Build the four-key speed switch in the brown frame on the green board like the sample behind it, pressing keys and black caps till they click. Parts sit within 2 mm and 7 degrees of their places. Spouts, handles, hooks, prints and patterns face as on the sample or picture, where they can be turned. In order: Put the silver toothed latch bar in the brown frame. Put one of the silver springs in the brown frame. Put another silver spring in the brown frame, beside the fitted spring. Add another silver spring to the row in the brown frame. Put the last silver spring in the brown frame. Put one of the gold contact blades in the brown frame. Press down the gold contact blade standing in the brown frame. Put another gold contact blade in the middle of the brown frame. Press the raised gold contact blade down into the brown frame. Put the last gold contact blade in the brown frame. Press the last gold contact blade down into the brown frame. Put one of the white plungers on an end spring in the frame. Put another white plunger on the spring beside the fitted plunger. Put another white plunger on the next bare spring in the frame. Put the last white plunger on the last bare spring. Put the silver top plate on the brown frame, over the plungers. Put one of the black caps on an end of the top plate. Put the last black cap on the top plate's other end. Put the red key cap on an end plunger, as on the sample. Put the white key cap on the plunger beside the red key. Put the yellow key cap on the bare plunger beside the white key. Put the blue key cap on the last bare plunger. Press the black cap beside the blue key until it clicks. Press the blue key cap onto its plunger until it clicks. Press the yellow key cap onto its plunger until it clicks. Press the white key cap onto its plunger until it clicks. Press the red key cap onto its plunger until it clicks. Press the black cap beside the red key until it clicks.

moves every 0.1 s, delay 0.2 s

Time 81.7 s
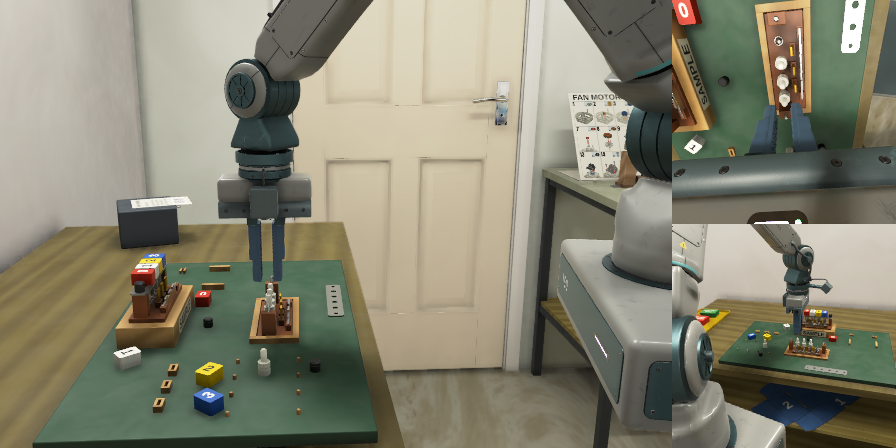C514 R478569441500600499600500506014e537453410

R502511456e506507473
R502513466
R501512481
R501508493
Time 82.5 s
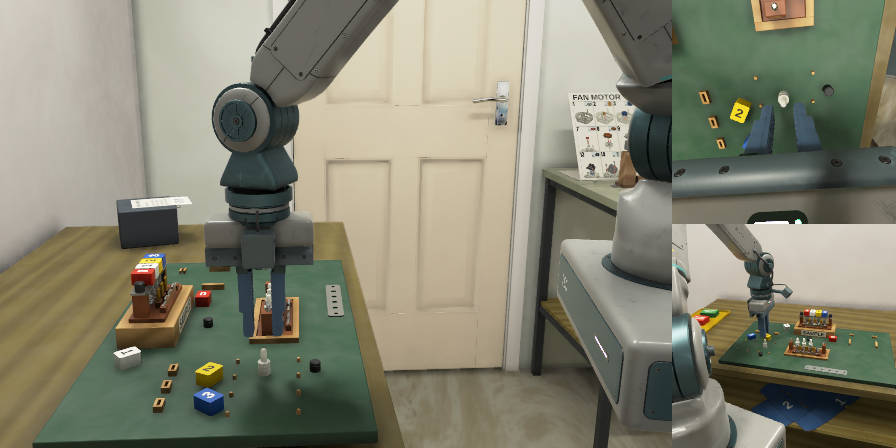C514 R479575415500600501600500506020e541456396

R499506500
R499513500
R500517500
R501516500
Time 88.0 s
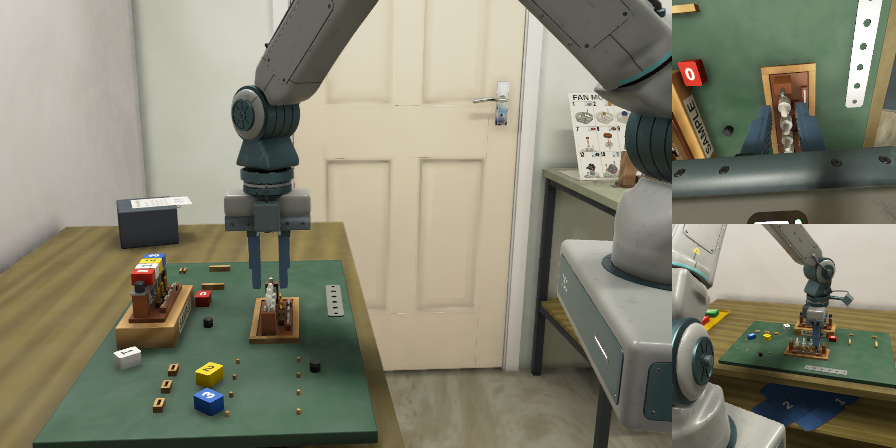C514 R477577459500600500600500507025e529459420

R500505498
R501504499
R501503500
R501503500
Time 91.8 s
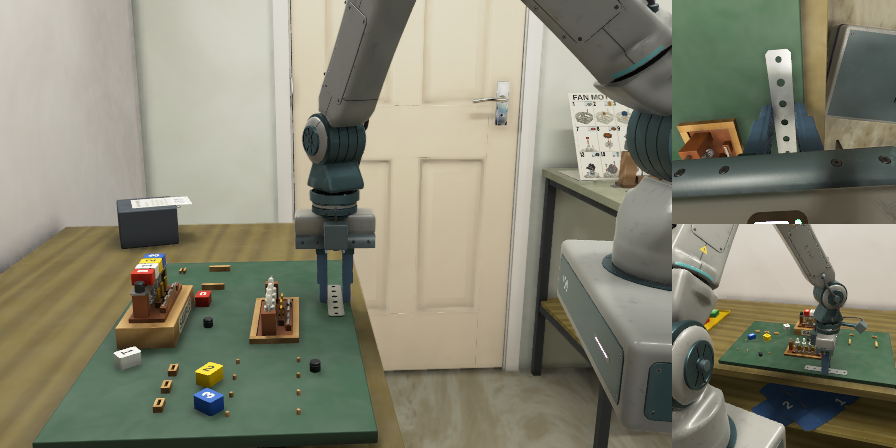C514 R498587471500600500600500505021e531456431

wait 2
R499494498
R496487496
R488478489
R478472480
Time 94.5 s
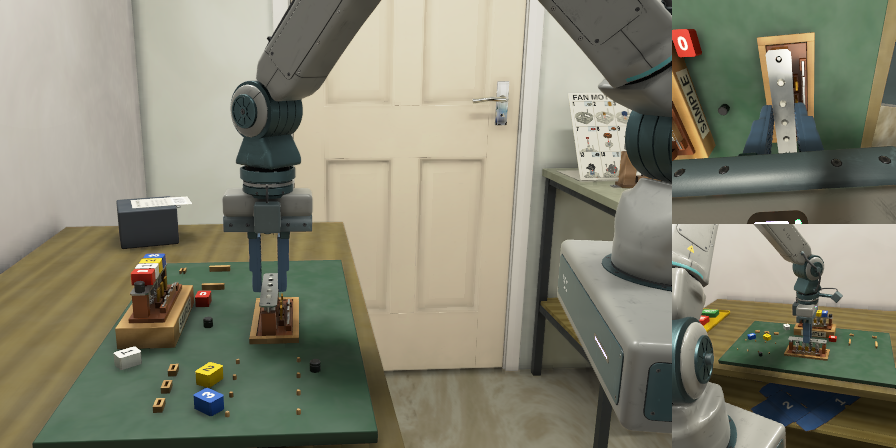C514 R477576452499600500600501507022e532457416

R500504500
hold
hold
hold
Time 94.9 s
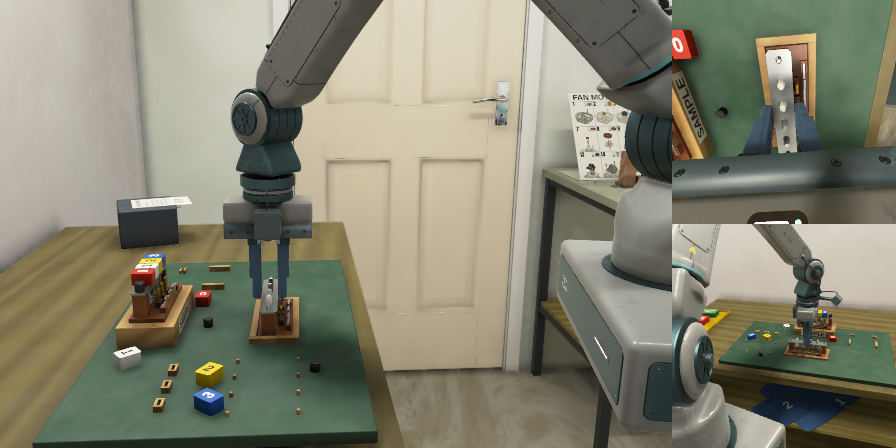C514 R477578452499600500600501507022e531458416

R500500500500500500510
R500500500500500500509
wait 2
R500499500
R500494500
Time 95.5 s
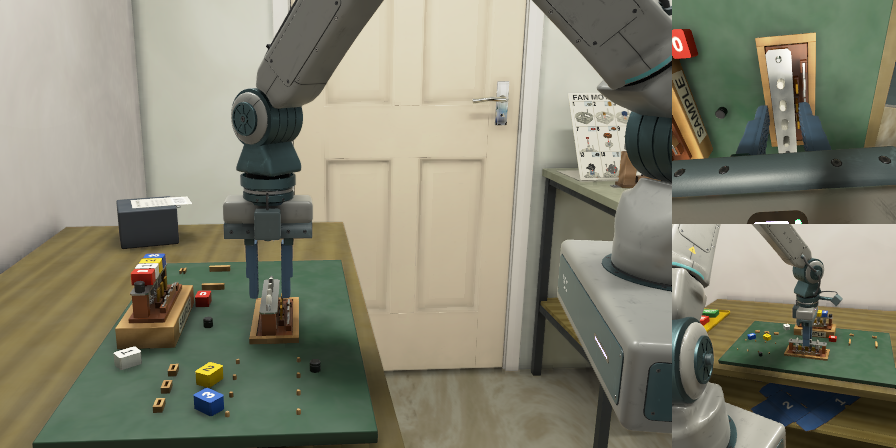C514 R477578452499600500600501507031e531458416

R499489500
R493485499500495500500
R484484497500489500500
R478490495500478499500
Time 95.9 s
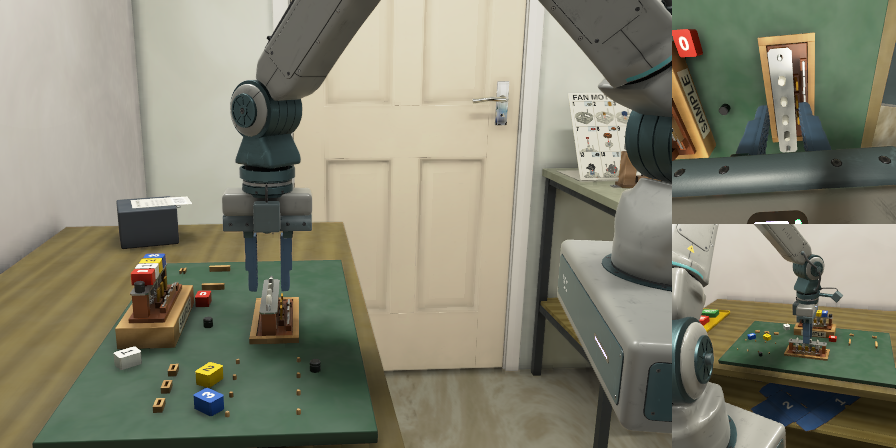C514 R477574452499600500600501508031e532457416

R475498494500469499500e490509505
R475504495500465500500e487512507
R475508495500464500493
R477512496500464500500
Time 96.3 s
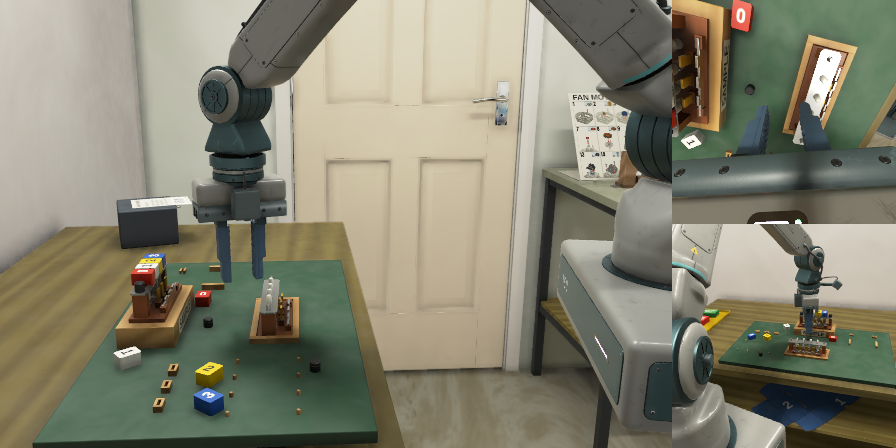C514 R467571450500600500590500543031e530458417

R480515496500468500500
R487515497500479500500
R494512498500491501500
R498507499
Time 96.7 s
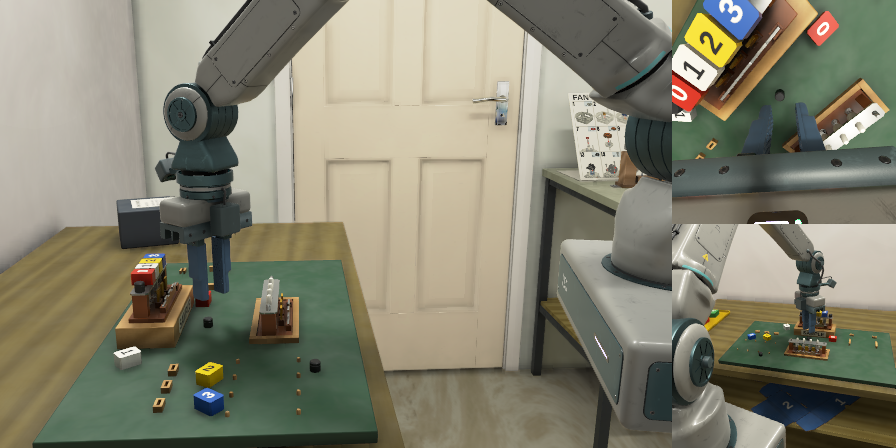C514 R458577448501600500559499580024e524464421

R500502500500500500500
hold
hold
R500507501
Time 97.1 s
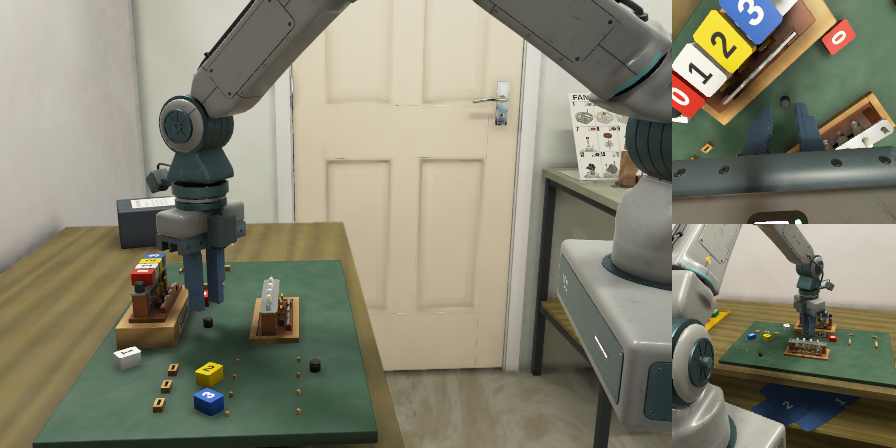C514 R457579447500600500556500583024e522467422

R500513501
R500516501
R500513500
R501508500
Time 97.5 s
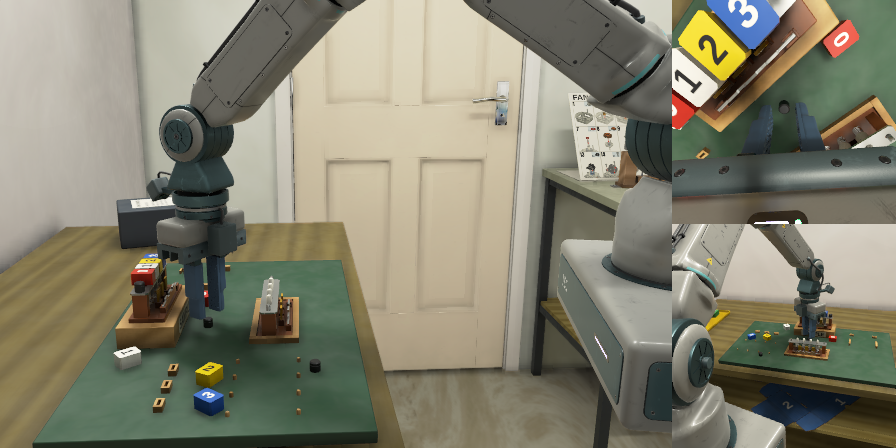C514 R457583448501600500556499583024e521468423

R500503500
R500500500
hold
R500500500500500500477
hold
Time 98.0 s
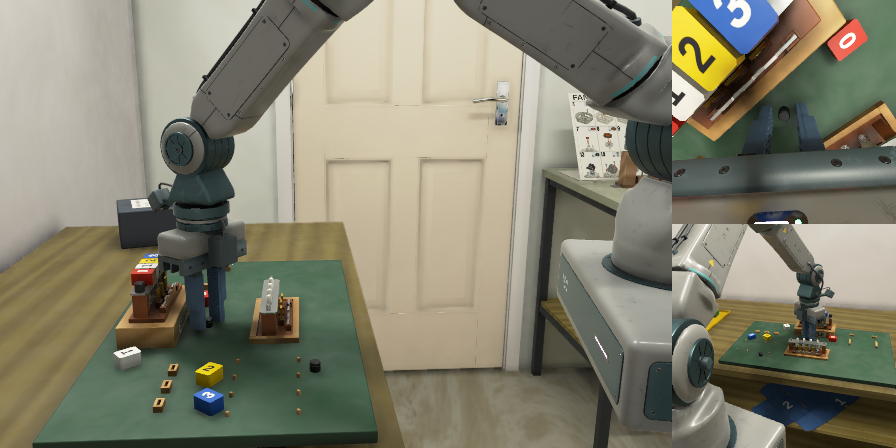C514 R457586448500600500556499583024e520470423

hold
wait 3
R501495500
R502489499500501500500
R508482497500507500500
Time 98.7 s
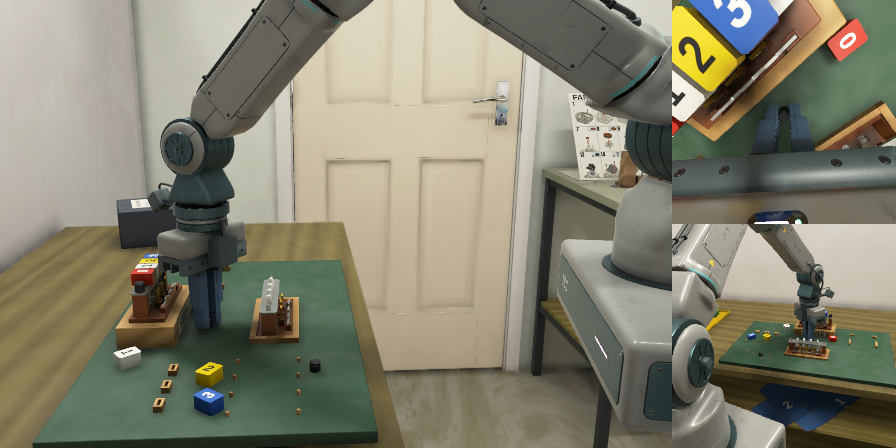C514 R457586448500600500556499583011e520470423

R514478494500515500500
R519477491500525500500
R522480490500532499500
R523484490500535499500
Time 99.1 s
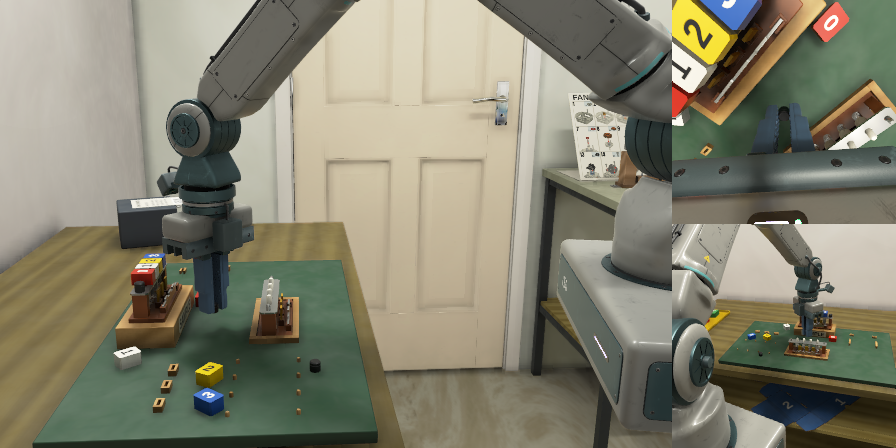C514 R460579446500600500565500576011e524465421

R525488489500535500500
R526492488500533500500e517488479
R525497489500530499500e515492481
R517503492500519499500e508497488
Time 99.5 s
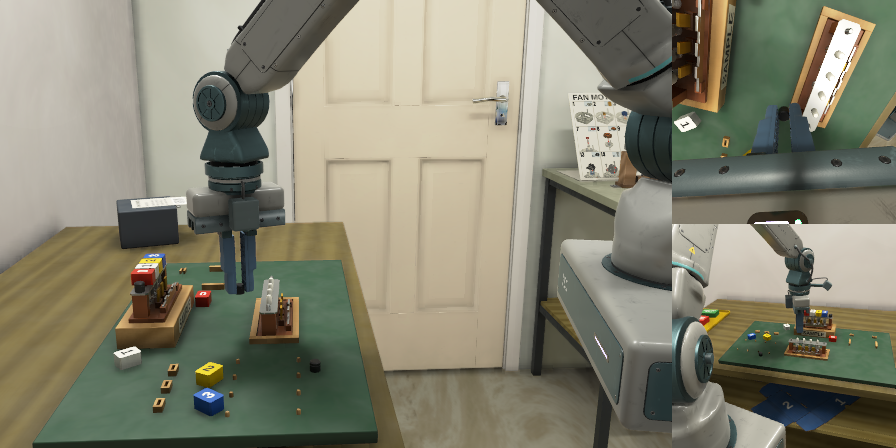C514 R470572442500600500594500535011e532457413

R509507496500508500500
R503506499
hold
hold
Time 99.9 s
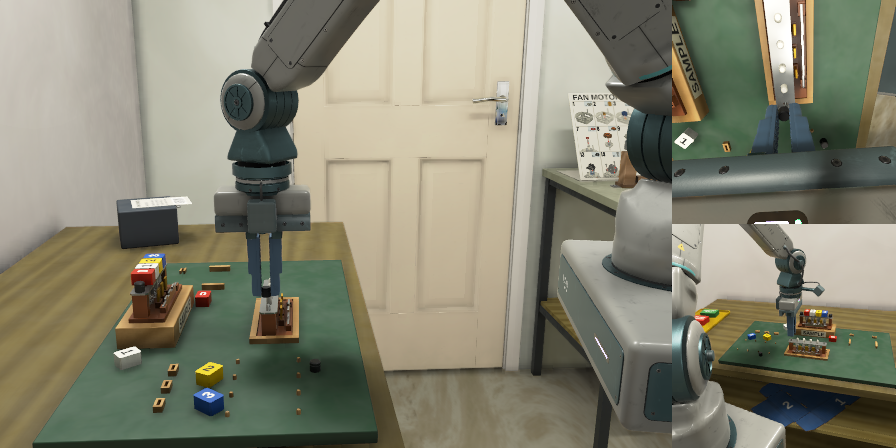C514 R478572438501600500600499506011e536455407

hold
R501501500
R501503500
R500504500
R500505500
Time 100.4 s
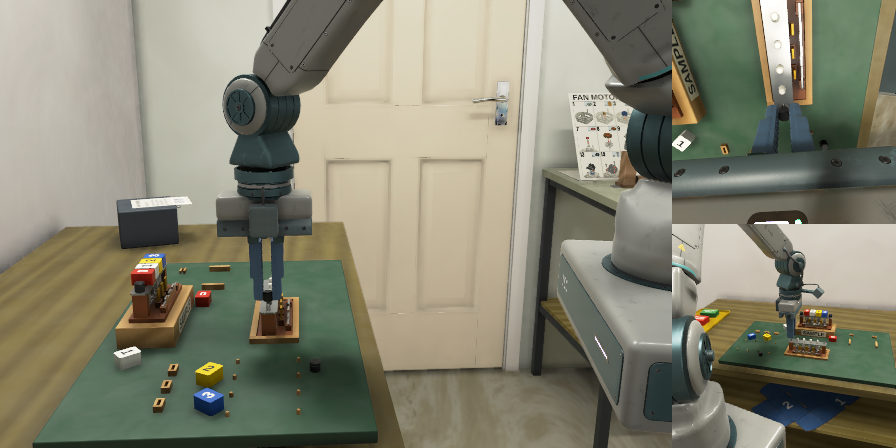C514 R478573438501600500600499506011e536455408

R500505500
R500505500
hold
hold
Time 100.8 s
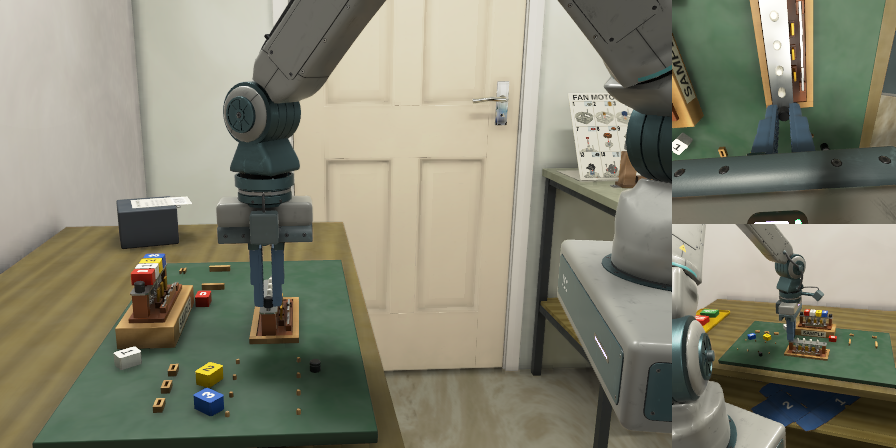C514 R478575438501600500600499506011e535456408

hold
R500500500500500500510
R500500500500500500508
hold
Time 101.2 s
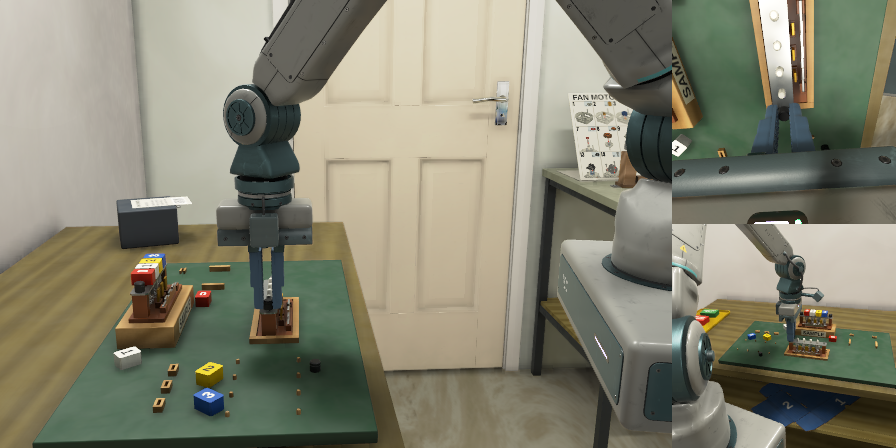C514 R478576438501600500600499506014e534457408

hold
R501497501
R501491500
R504486494
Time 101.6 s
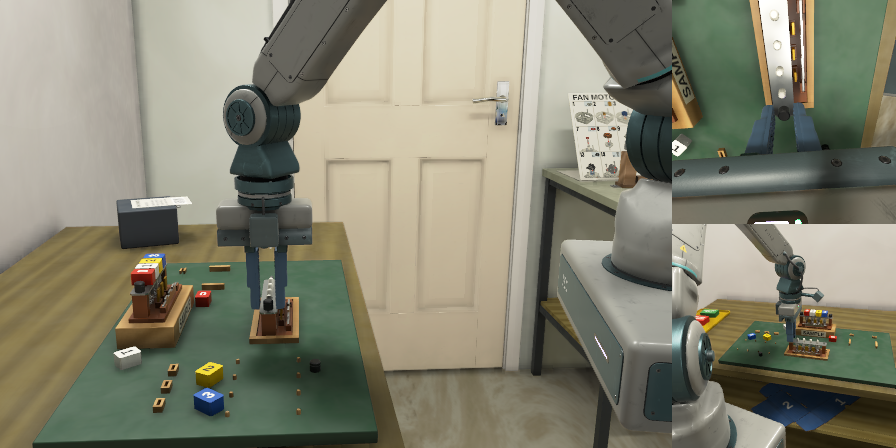C514 R478576438501600500600499506019e534457408

R510484484500501500500
R518490474500504500500
R525500465500506500500
R526511463500507500500
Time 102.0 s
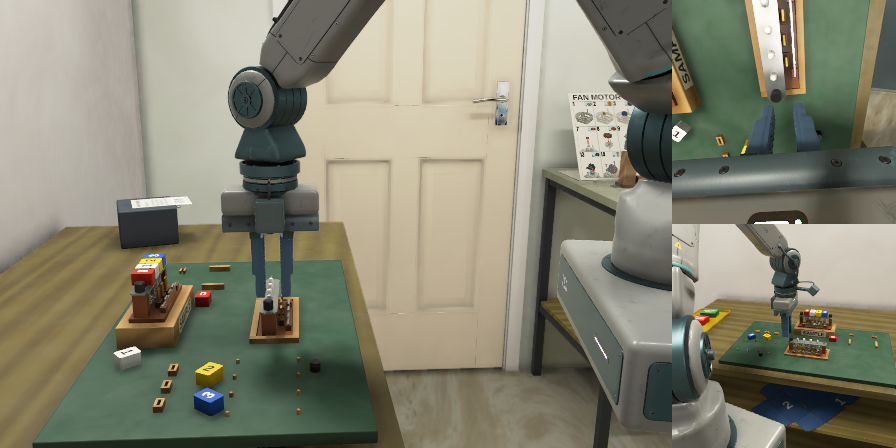C514 R481570434500600500600500505019e539453406

R524518466500507500500
R517519476500505500505
R510516487500503500500
R504511495
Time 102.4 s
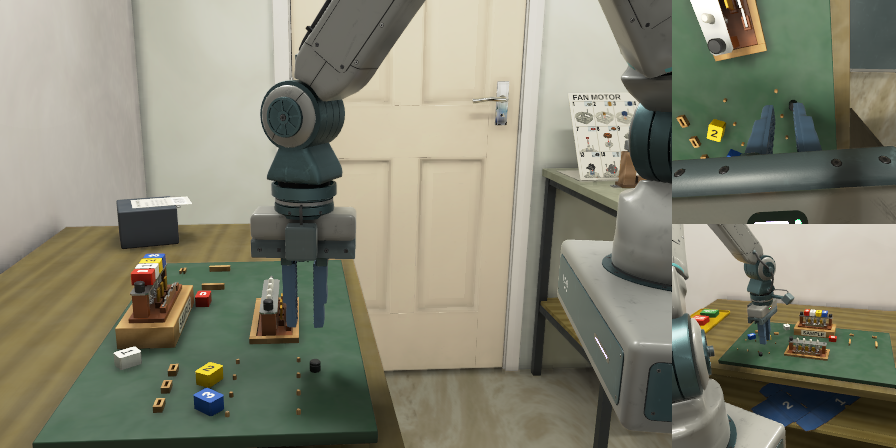C514 R491575419500600500600500495021e546450399

R501505498
hold
hold
hold
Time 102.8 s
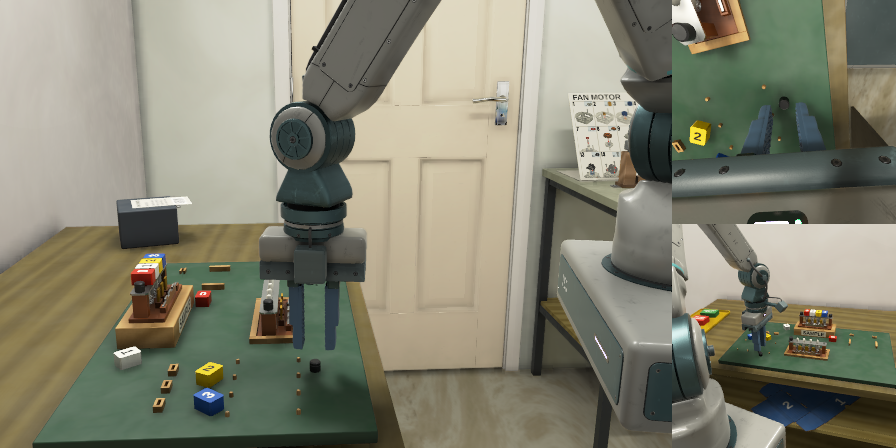C514 R493579417500600500600500493024e545452396

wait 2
R500506500
R500513500
R500516500
R499514500
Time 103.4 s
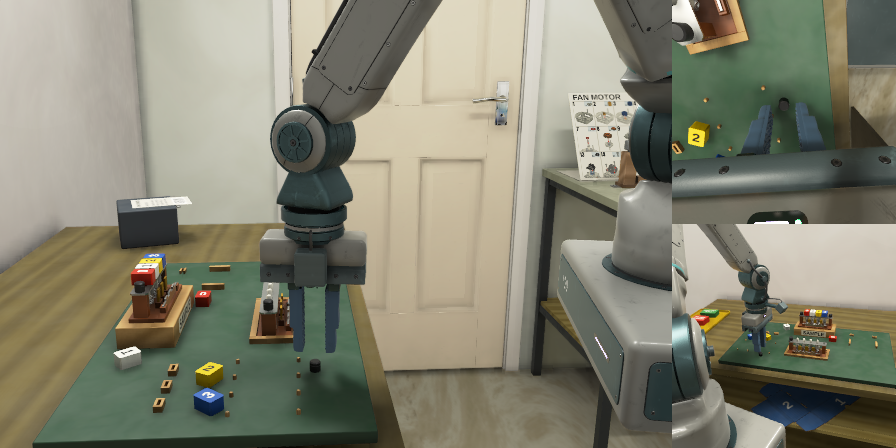C514 R493581417500600500600500493024e545453396

R500508500
hold
hold
R500500501500500500476
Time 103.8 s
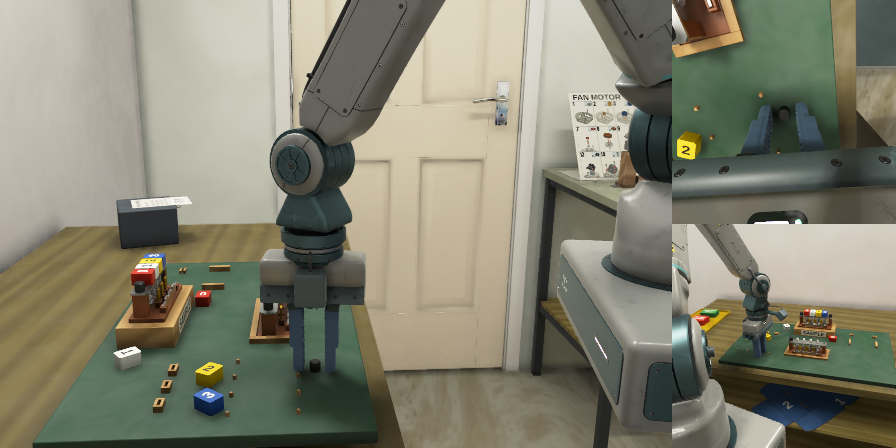C514 R493586417500600500600500493024e541456396

hold
R500500500
hold
hold
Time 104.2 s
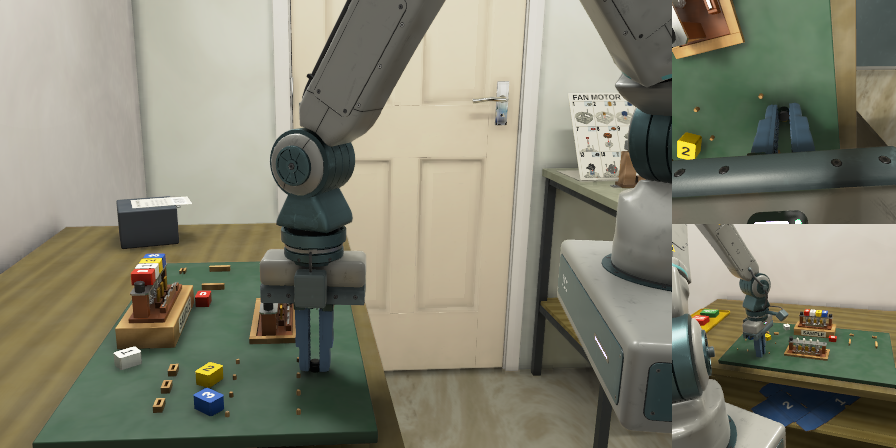C514 R493586417500600500600500493011e541456397

hold
R500494500
R499486502
R496478512
R492474524500499500500
R488476536500497500500e500493516
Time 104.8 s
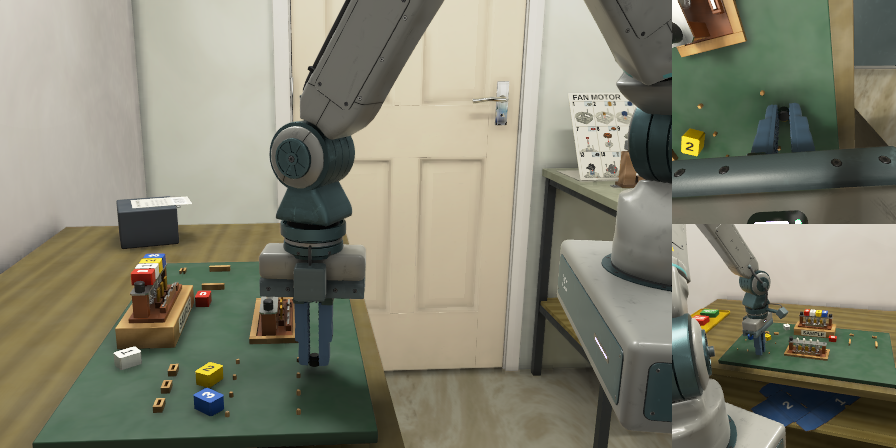C514 R493583417500600500600500493011e543454397

R485480544500496500500
R483485548500496500500
R483489549499496500500
R483493550499495500500
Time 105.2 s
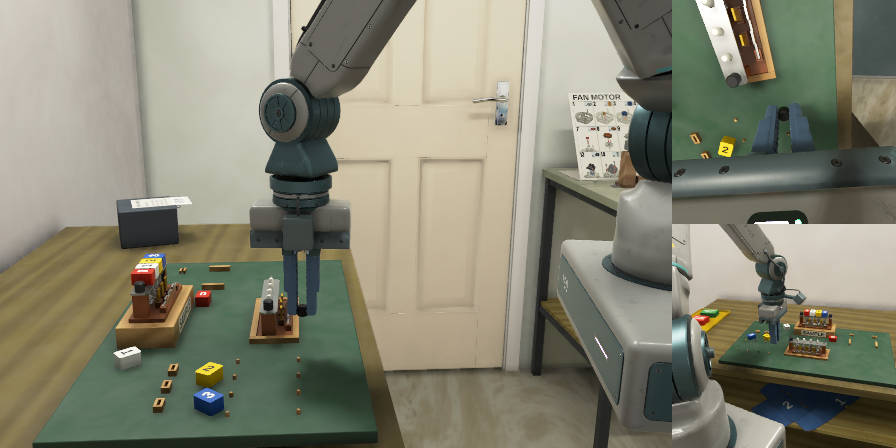C514 R488573431500600500600500497011e543451403

R483497549500496500500
R485501546500497500500
R487504540500497500500
R490507528
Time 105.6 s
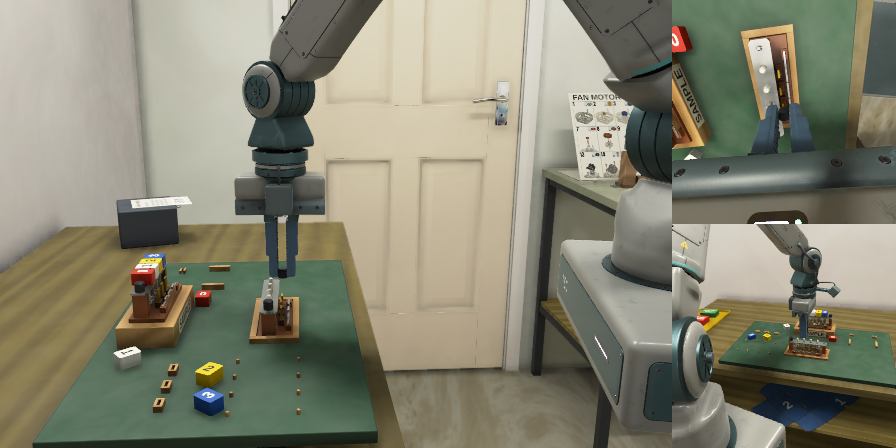C514 R481569452500600499600500503011e536453416

R494509515
R498506505
hold
hold
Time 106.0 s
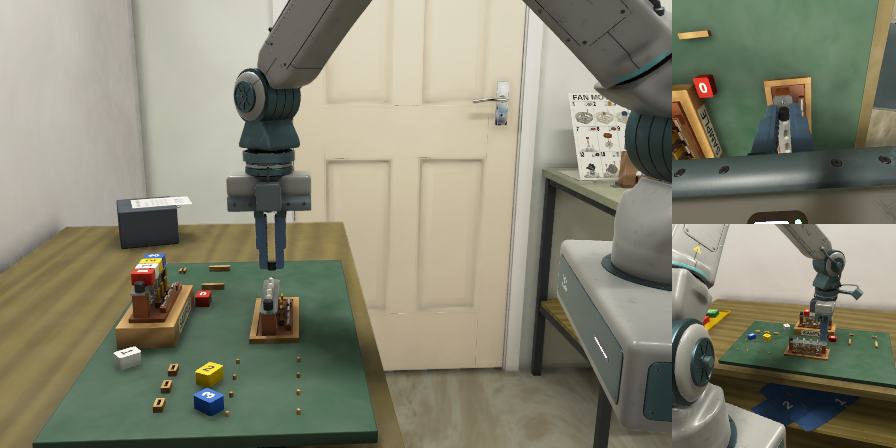C514 R477572465501600499600499506011e530458423

hold
R500501500
R499503500500499500500
R499504500
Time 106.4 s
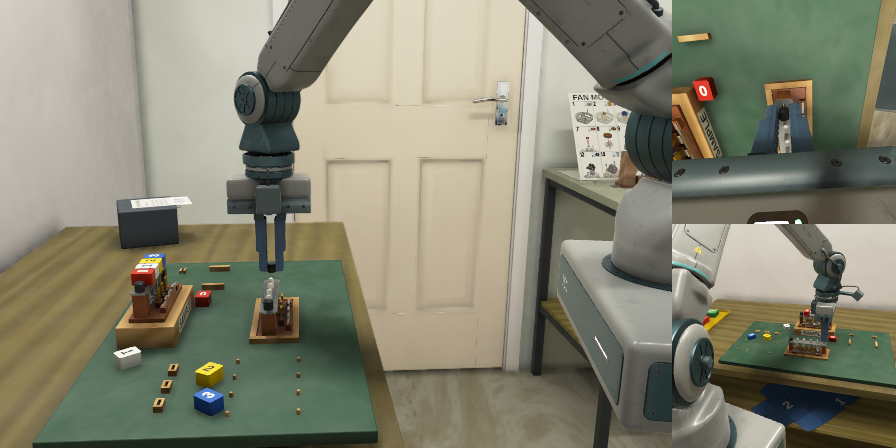C514 R477573465500600499600500506011e530458423

R500505500
R501505500
R500505500
R500503499
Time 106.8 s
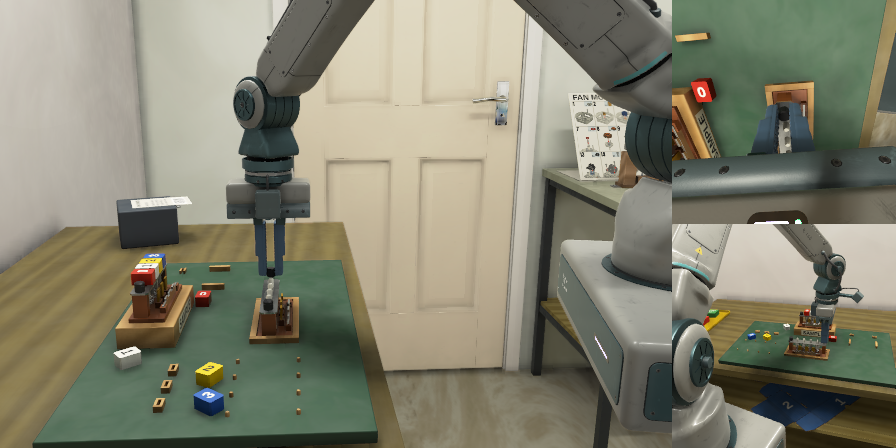C514 R476575465500600499600500507011e529459424

hold
R500500500
hold
R500500500500500500510
R500500500500500500508
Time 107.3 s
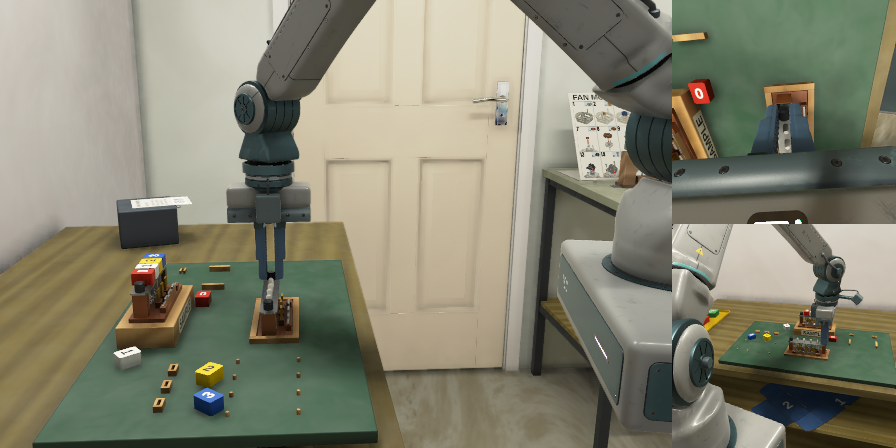C514 R476576465500600499600500507011e528459424

hold
hold
R500499500
R500495500
R499489500500499500500
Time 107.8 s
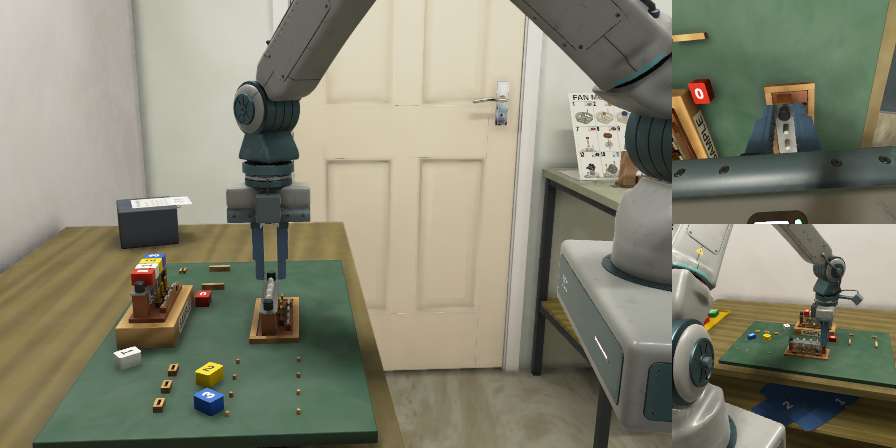C514 R476576465500600499600500507019e528459424

R492485501500494500500
R484483502500487500500
R481488502500477500500
R481495502501468500500e494505508
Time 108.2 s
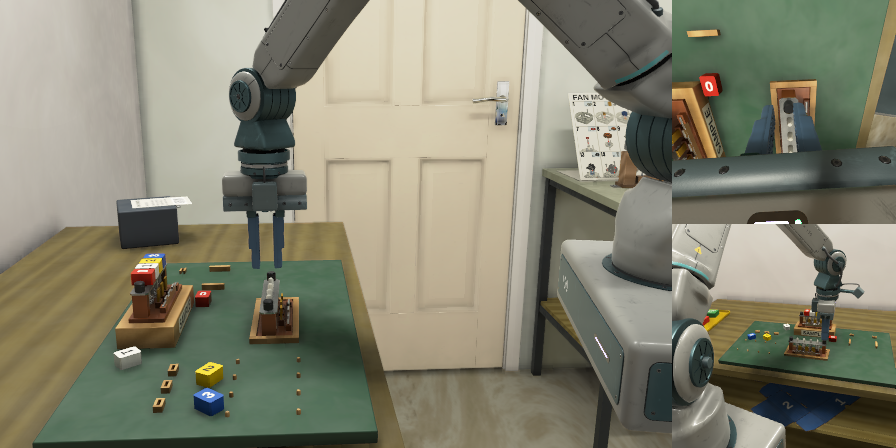C514 R474571465500600499599500513019e529458424

R481500503501463500500e492508510
R480502502500462500519e492508513
R481503503500463500500e493508514
R481503503500463501500e493509514
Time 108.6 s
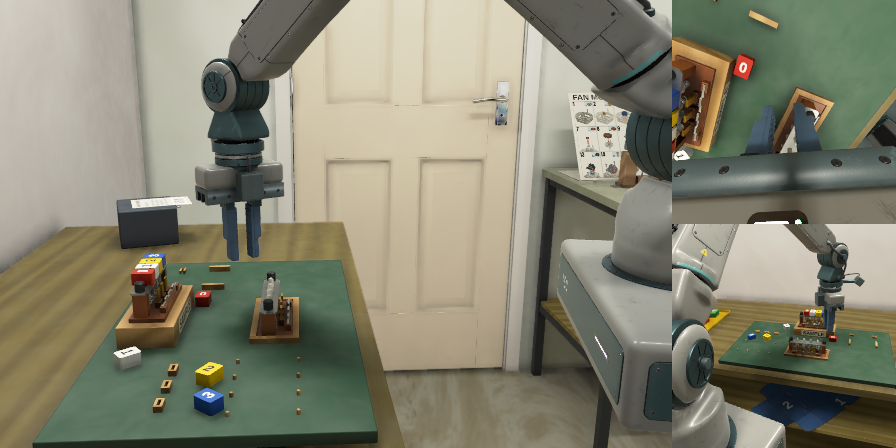C514 R466569466501600500582499557022e527460427

R482505502500463501500
R482507502500463500500
R483510502500463500500
R484512502500466500500
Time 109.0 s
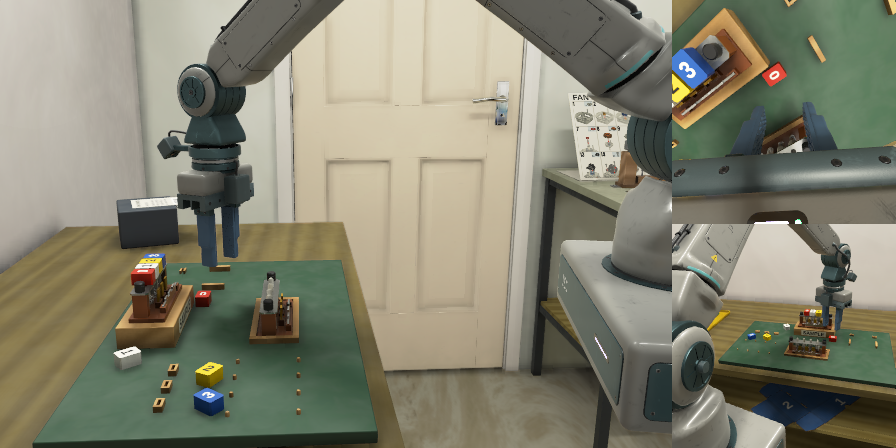C514 R458571467501600500539499592038e524464433

R488512501500477501500
R494511501500489501500
R498507500
hold
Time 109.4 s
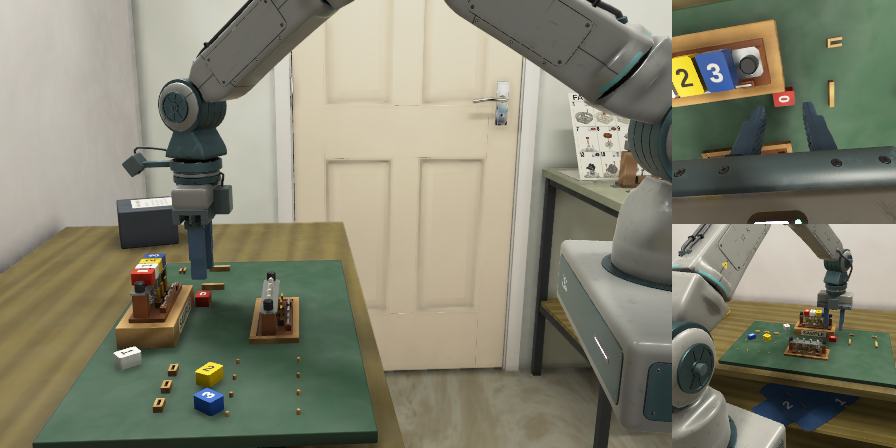C514 R452576468501600500498500600038e520470439

hold
R500499500
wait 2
R501509500
R501519500
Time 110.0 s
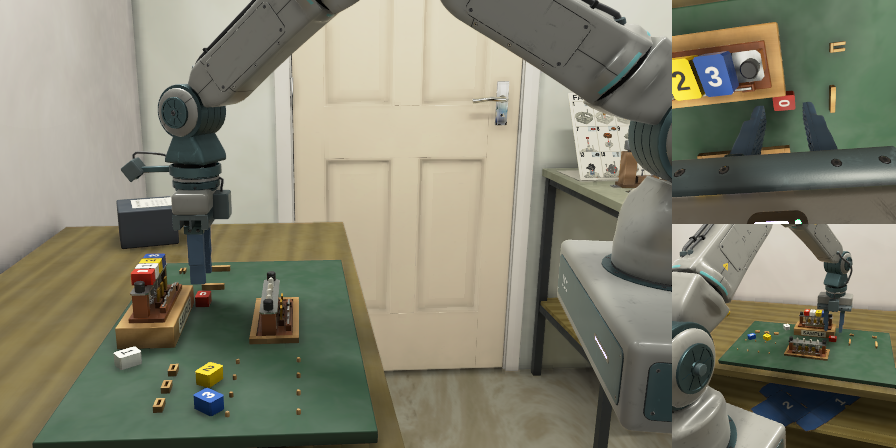C514 R451577468500600500497500600038e520471440

R500521500
R500516500
R500509500
hold
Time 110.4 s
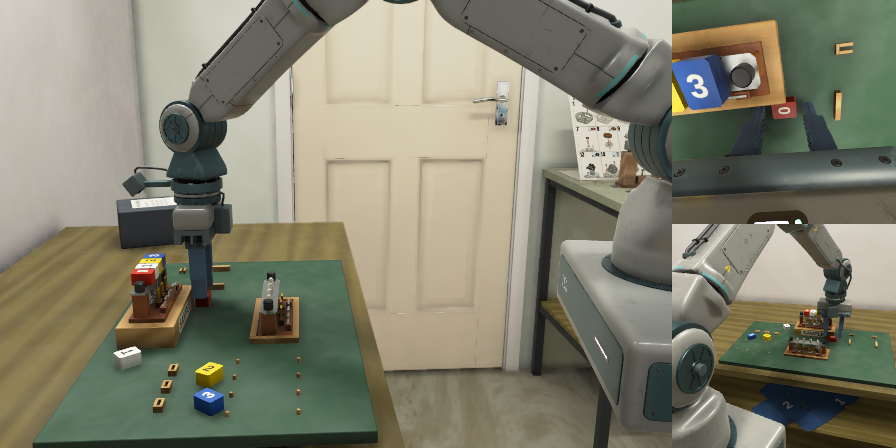C514 R451583468501600500497500600038e518474440

hold
R501500501500500500462
hold
R500500500
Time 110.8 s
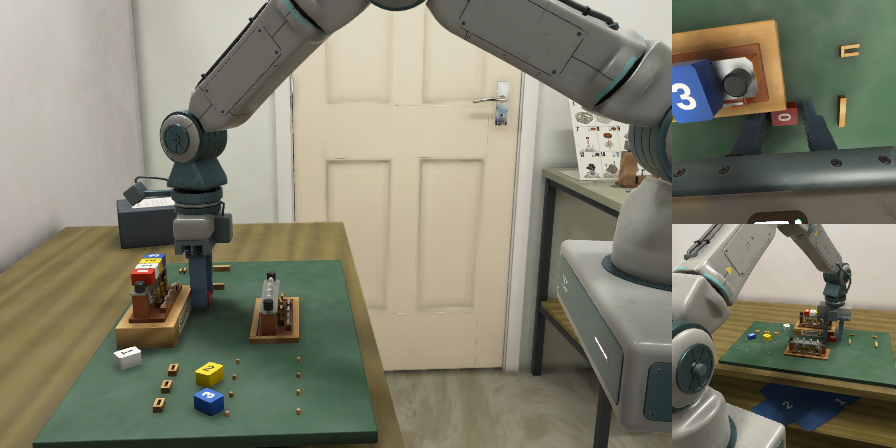C514 R451585468500600500497500600038e517475440

hold
hold
hold
R504496496500497500500
R509491492500492500500
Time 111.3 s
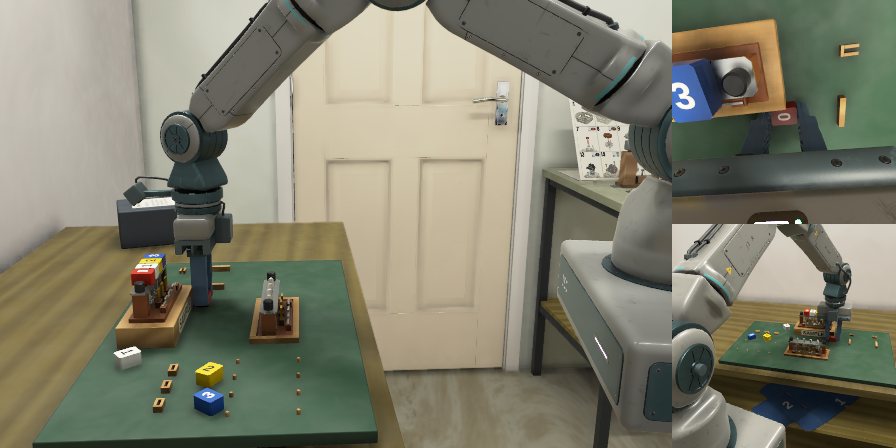C514 R451585468500600500497500600026e517475440

R515486487500480500500
R519483483500467500500
R520481481500460499500
R520482481500458500500
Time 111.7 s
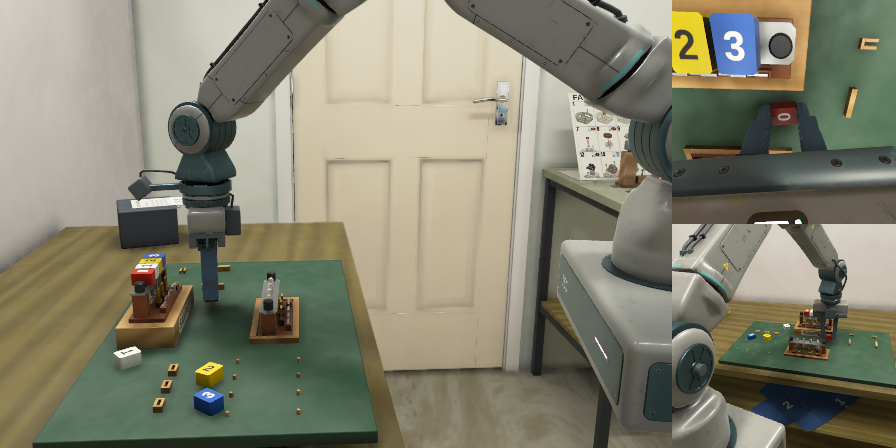C514 R456581464500600500476500597026e520470440

R520483480500458500500e519477500
R521484480500458500500e519478499
R521485480500458500500
R522487480500458500500
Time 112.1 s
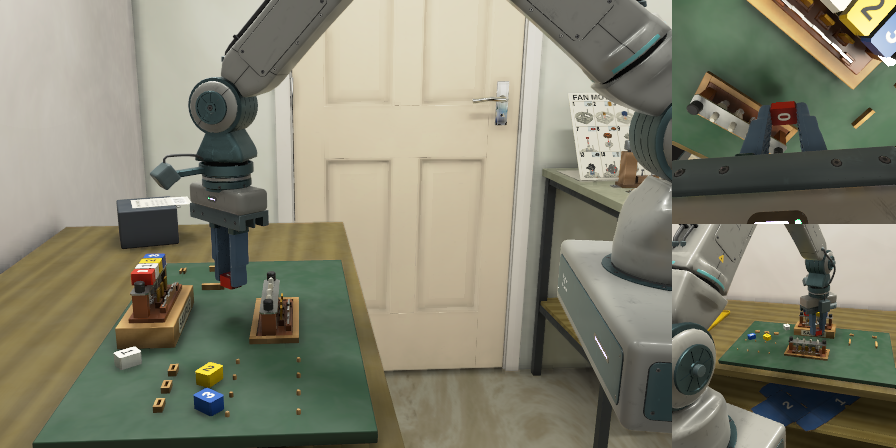C514 R465574456500600500423500564026e529459440

R522490479500460499500
R522495479500464499500
R516503485500477500500
R509509493500490500500
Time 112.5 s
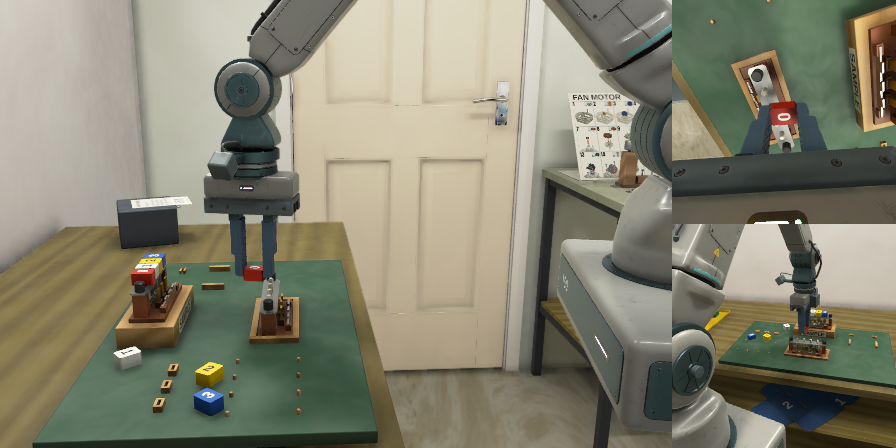C514 R474569447500600500400500509026e537450441

R503508497
hold
hold
hold
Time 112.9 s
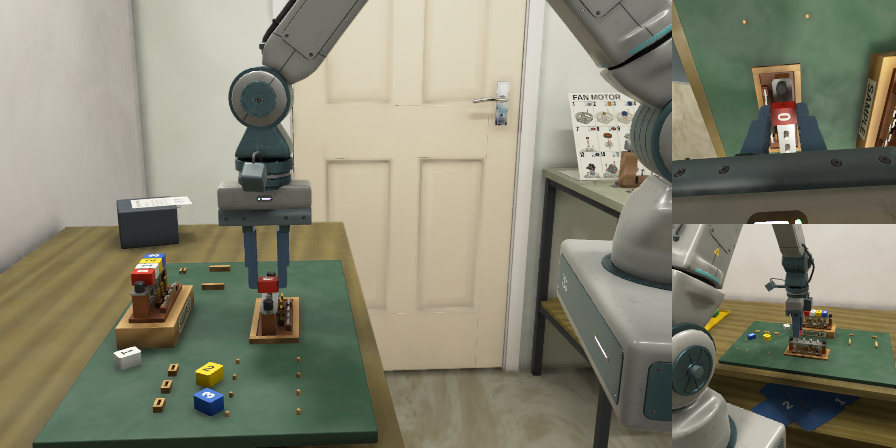C514 R478571443500600501400501493026e539449441

R500501501
R501503501
R501505501
R501506500
R500506500
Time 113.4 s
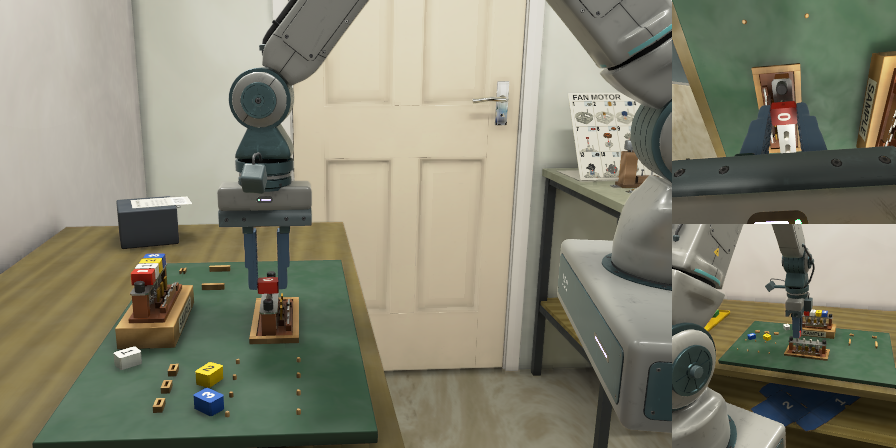C514 R478572444500600500400500493026e539449441

R500505500
hold
hold
hold
